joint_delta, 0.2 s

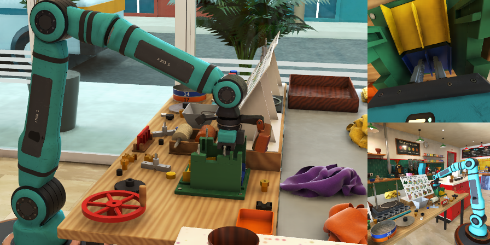R joints 9 5 107 0 67 -6, 677 -102 829, -1 0 -100, 6 100 0, 24. Base. Camera 750 -1558 1414, -13 95 -30, 99 14 1

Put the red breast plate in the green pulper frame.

R500498495500506500500
